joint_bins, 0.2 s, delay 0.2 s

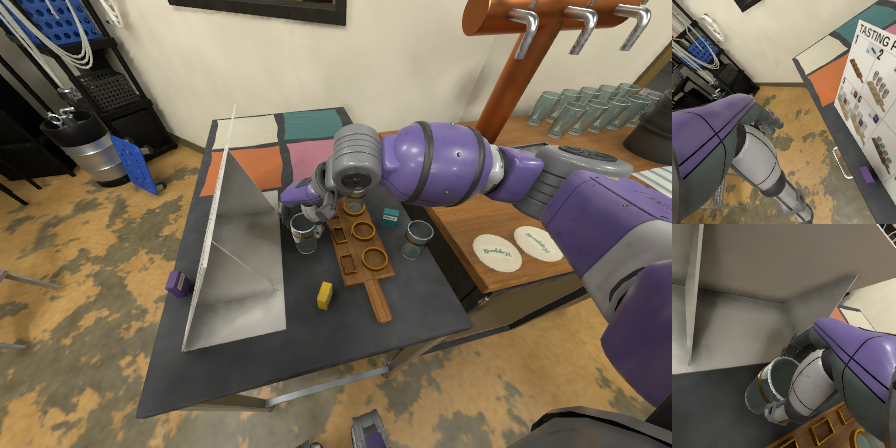R joints 90 48 -74 121 56 -64 33, 466 -66 951, 0 0 -100, 76 65 0, 49, tips 15 13 125, 24 77 126, 6 77 125, -10 42 57. L joints 96 68 -32 120 76 -103 40, 450 300 1184, 0 0 -100, -100 0 0, 96, tips 15 12 123, 21 -106 124, 4 -106 125, -13 -107 122. Torso joints 446. Base. Head -20 50. Camera 153 -26 1326, 61 -22 -77, -34 -94 0

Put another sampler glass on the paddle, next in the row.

127 142 132 130 138 133 117 90 128 128 128 128 128 128 128 128 128 128 128 128 128 128 128 128 128 128 128 255 128 128 128 128 128 128 128 128 128 128 128 128 128 128 128 128 128 128
